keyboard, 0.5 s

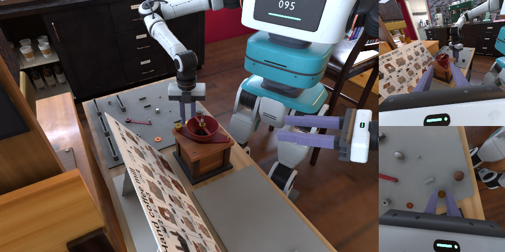R -23 638 744, 0 100 0, 100 0 -6, 24. L 225 417 456, -82 29 49, 51 1 86, 54. Base. Camera 1455, -2 66 75, 100 3 0

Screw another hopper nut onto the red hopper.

R> d25 r88 s40 x23
